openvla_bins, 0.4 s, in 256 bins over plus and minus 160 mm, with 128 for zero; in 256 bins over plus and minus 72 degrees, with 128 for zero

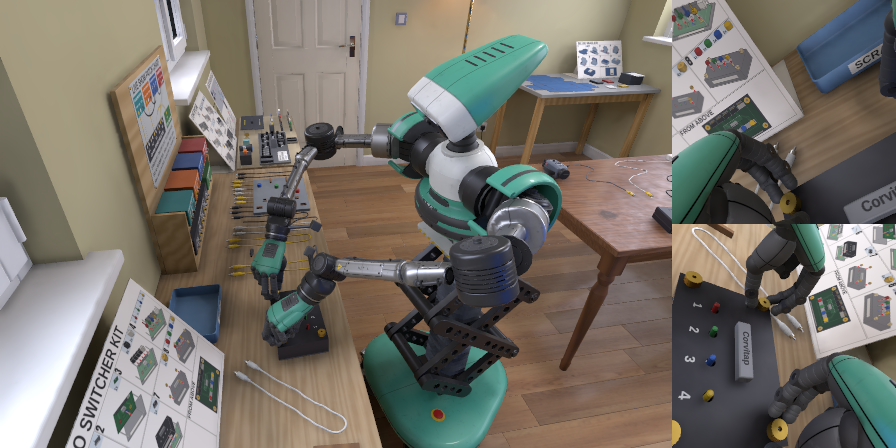R -159 177 1089, -1 85 53, -29 51 -81, 21, tips 14 29 124, 25 63 125, 7 67 126, -10 43 57, -22 42 52. L -120 263 956, -2 84 54, 95 -15 27, 20, tips 21 -31 124, 24 -68 125, 5 -64 125, -10 -42 57, -22 -41 51. Base. Camera 805, 1 -84 -54

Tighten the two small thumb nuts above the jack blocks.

128 125 127 128 128 128 66 128 128 128 127 128 128 128 127 127 128 127 133 128 127 130 128 125 126 128 128 128 63 127 129 128 128 130 128 129 129 128 128 128 131 128 129 132 128 128 128
